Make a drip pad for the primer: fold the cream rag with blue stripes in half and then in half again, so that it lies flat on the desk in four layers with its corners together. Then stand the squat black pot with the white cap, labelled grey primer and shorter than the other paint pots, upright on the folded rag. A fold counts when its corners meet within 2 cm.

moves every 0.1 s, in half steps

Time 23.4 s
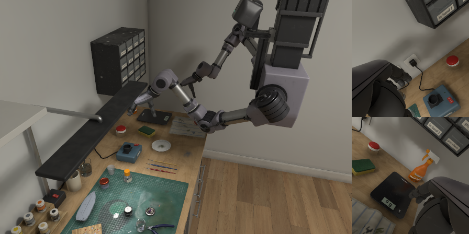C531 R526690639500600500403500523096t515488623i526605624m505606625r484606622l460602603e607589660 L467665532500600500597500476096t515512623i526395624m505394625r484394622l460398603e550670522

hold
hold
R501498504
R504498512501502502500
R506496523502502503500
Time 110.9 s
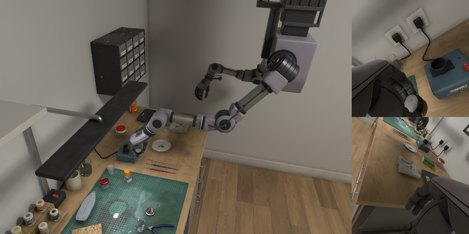C531 R565714686500600500429500430041t515519624i523575625m505574625r487575622l466575609e655667676 L463711520501600500600499496027t515475624i522433625m505433626r488439622l469438609e568662518

B477443452
B480450459
B483459466
B487468474
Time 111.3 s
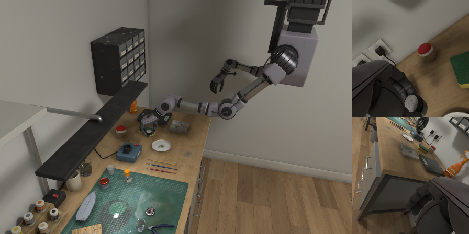C531 R595714714500600500420500440041t515519624i523575625m505574625r487575622l466575609e684667693 L473711562500600500599500483027t515475624i522433625m505433626r488439622l469438609e576662547

L498498497501500502500 B492479483
B496490492
hold
hold
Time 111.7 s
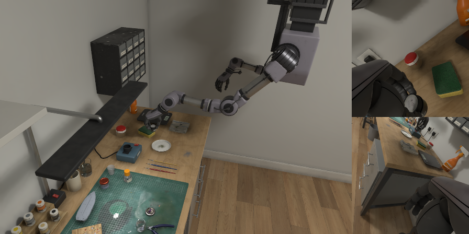C531 R603714720500600500418500442041t515519624i523575625m505574625r487575622l466575609e691667697 L476711573500600500598500480027t515475624i522433625m505433626r488439622l469438609e580663554

L500500500
hold
hold
hold
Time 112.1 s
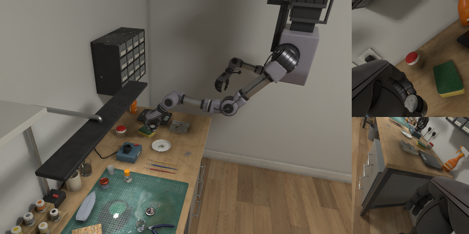C531 R603714719500600500419500442041t515519624i523575625m505574625r487575622l466575609e691667696 L476711572500600500598500480027t515475624i522433625m505433626r488439622l469438609e579663554

L510502515500506500500
L523504530500512500500
L540510550500520500500
L549512564500528500500
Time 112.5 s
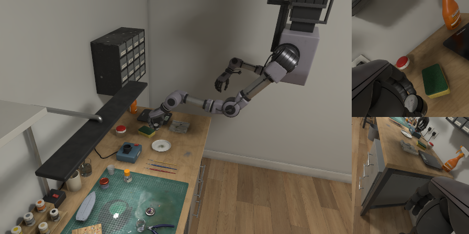C531 R603714720500600500419500442041t515519624i523575625m505574625r487575622l466575609e691667696 L482712580500600500595501470027t515475624i522433625m505433626r488439622l469438609e583665555

L557512575500532500500
L559512578500534500500t502485496m500507497
L561514582501534497500t502486497
L560514580501534497500
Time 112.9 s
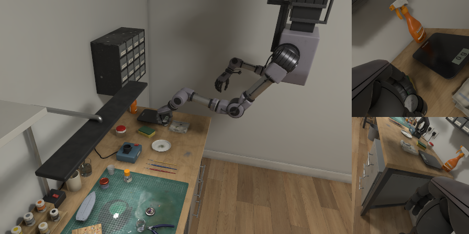C531 R603714720500600500419500442041t515519624i523575625m505574625r487575622l466575609e691667696 L495715596500600500585500448027t515475624i522433625m505434626r488439622l469438609e591670562

L559512578500534500500
L559514578500534500500t501486496
L556520573502532499500m500506498
L546528563502526499500
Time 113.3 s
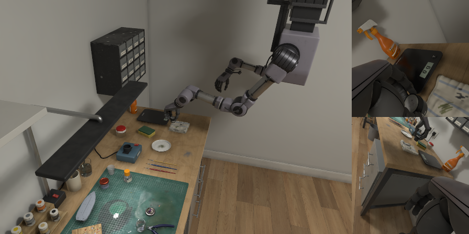C531 R603714720500600500419500442041t515519624i523575625m505574625r487575622l466575609e691667696 L507719612500600500570500429027t515475624i522433625m505434626r488439622l469438609e598671569

L530544540500516500500
L515558519500508500500
L502552503t501485497
L499538498
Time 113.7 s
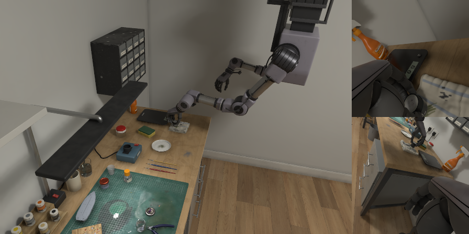C531 R603714720500600500419500442041t515519624i523575625m505574625r487575622l466575609e691667696 L510729616500600500566500425027t515475624i522433625m505434626r488439622l469438609e600671572

L500526500500500500500t501486497
L500520500
L500512500
hold
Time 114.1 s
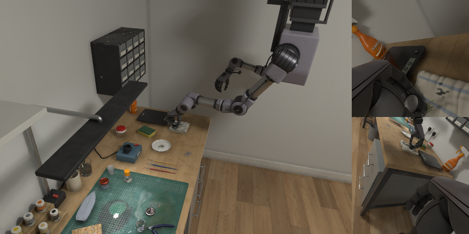C531 R603714720500600500419500442041t515519624i523575625m505574625r487575622l466575609e691667696 L510733616500600500566500425027t515475624i522433625m505434626r488439622l469438609e599671572

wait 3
L499500498
hold
hold
L499500498
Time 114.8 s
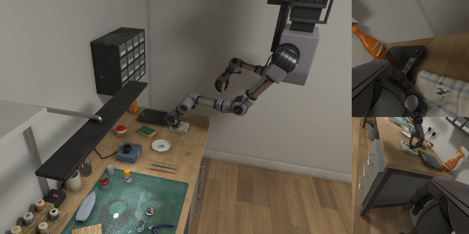C531 R603714720500600500419500442041t515519624i523575625m505574625r487575622l466575609e691667696 L510733616500600500566500425027t515475624i522433625m505434626r488439622l469438609e599671572

hold
hold
Lt501487497i500507498m500506498
Lt500494499i500503499m500503499
Lt500501500i500499500m500499500
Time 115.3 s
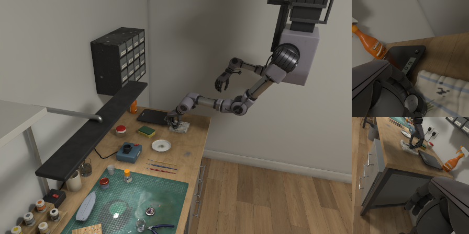C531 R603714720500600500419500442041t515519624i523575625m505574625r487575622l466575609e691667696 L509733615500600500566500425027t515475625i522433625m505433626r488439622l469438609e599671572

Lr500499500l500499500
Li500499500m500499500
Lt500501500i500499500m500499500r500498500l500498500
Lt500502500i500498500m500498500r500497500l499497500
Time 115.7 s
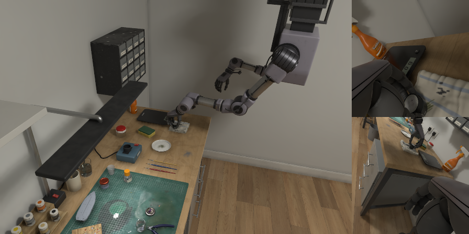C531 R603714720500600500419500442041t515519624i523575625m505574625r487575622l466575609e691667696 L509733615500600500566500425030t515477625i522431625m505432626r488438622l469437609e599671572

Lt500505500i501494500m500493500r499493500l499493500
Lt500506500i501493500m500493500r499491500l498490500
Lt500504500i500496500r499490500l498490500
Lt500501500m500498499r499493500
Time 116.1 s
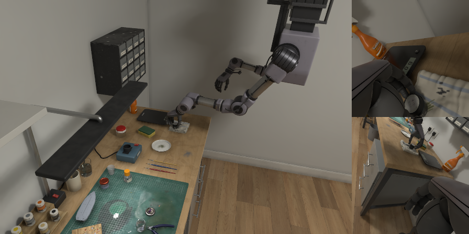C531 R603714720500600500419500442041t515519624i523575625m505574625r487575622l466575609e691667696 L509733615500600500566500425043t515482625i523424625m505425626r487429622l466427609e599671572

hold
Li500501500m500501500
L500486500t500503500i500497500m500497500r500496500l499497500
L500466500t500506500i501494500m500494500r499494500l499495500
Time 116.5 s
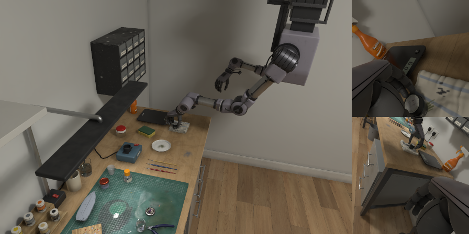C531 R603714720500600500419500442041t515519624i523575625m505574625r487575622l466575609e691667696 L509732615500600500566500425043t515482625i523425625m505424625r487424622l466424609e599671572

L507448493l499495500
L520440479
L536444461
L547452445l500499500
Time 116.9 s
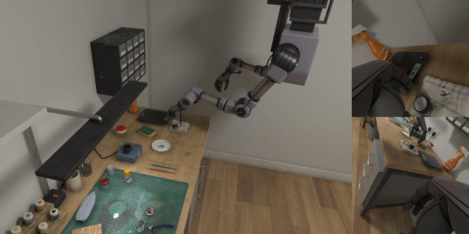C531 R603714720500600500419500442041t515519624i523575625m505574625r487575622l466575609e691667696 L513720611499600500566500425054t515487625i524419625m505419625r486419622l465419609e605674569

L547464448
L538474459
L520486479
L508494490
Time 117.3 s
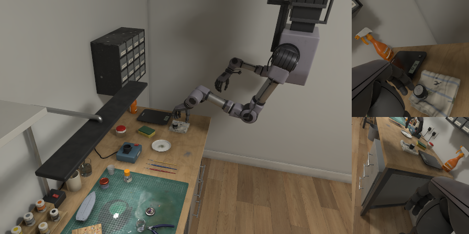C531 R603714720500600500419500442041t515519624i523575625m505574625r487575622l466575609e691667696 L521714603499600500566500425054t515488625i524419625m505419625r486419622l465418609e612678563

hold
L500500500
hold
L488508501497500499500
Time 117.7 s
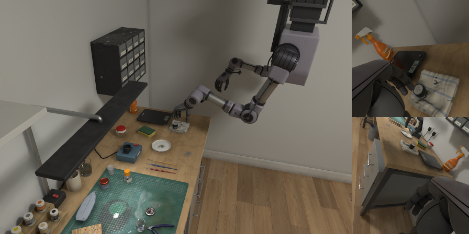C531 R603714720500600500419500442041t515519624i523575625m505574625r487575622l466575609e691667696 L521714602500600500566500425054t515488625i524419625m505419625r486419622l465418609e612678562

L471518500493500500500
L447532500488502501500
L428544501484502501500
L427552500484500501500
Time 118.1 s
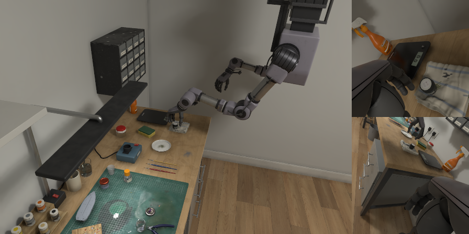C531 R603714720500600500419500442041t515519624i523575625m505574625r487575622l466575609e691667696 L509722602500600491566493425054t515488625i524419625m505419625r486419622l465418609e602674565

L442554501486500500500
L467552498491500501500
L486546500
L500538500
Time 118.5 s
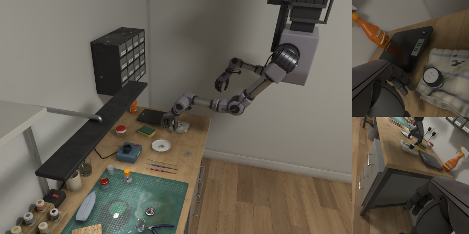C531 R603714720500600500419500442041t515519624i523575625m505574625r487575622l466575609e691667696 L503732602500599485566489425054t515488625i524419625m505418625r486419622l465418609e593669568

L504530499
L504520499
L503514501
hold
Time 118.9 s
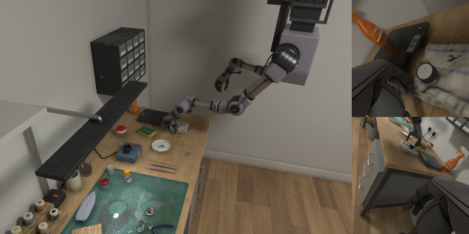C531 R603714720500600500419500442041t515519624i523575625m505574625r487575622l466575609e691667696 L503736602500599486566489425054t515488625i524419625m505418625r486419622l465418609e593669568

hold
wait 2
L502490499
L502474499
L503454498
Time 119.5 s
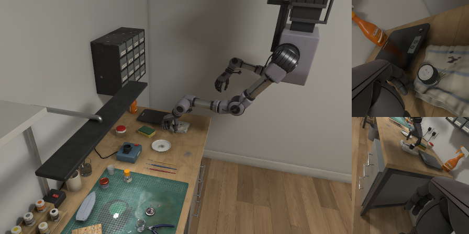C531 R603714720500600500419500442041t515519624i523575625m505574625r487575622l466575609e691667696 L504734602499599486566490425054t515488625i524419625m505418625r486419622l465418609e594670568

L509438496502500499500
L532434493507500500500
L557442487512500499500
L569452487515500497500
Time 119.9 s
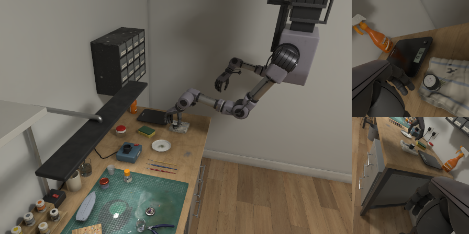C531 R603714720500600500419500442041t515519624i523575625m505574625r487575622l466575609e691667696 L510721601499600490566493425054t515488625i524419625m505418625r486419622l465418609e602674565

L564458487516500499500
L551468489512498499500
L537480494509498499500
L520488498
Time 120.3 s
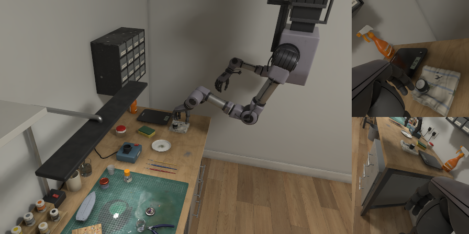C531 R603714720500600500419500442041t515519624i523575625m505574625r487575622l466575609e691667696 L521714599499600499566500425054t515488625i524419625m505418625r486419622l465418609e612679559

hold
hold
hold
L500500500
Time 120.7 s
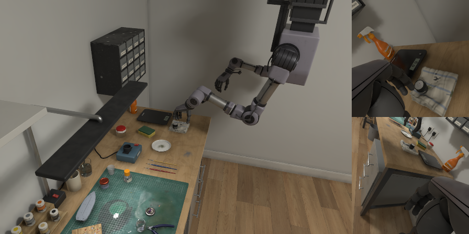C531 R603714720500600500419500442041t515519624i523575625m505574625r487575622l466575609e691667696 L522713599500600500566500425054t515488625i524419625m505418625r486419622l465418609e613679559

hold
hold
hold
hold
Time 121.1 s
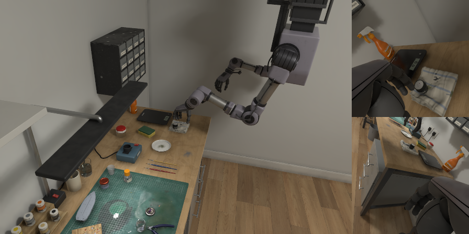C531 R603714720500600500419500442041t515519624i523575625m505574625r487575622l466575609e691667696 L522713599500600500566500425054t515488625i524419625m505418625r486419622l465418609e613679559

done
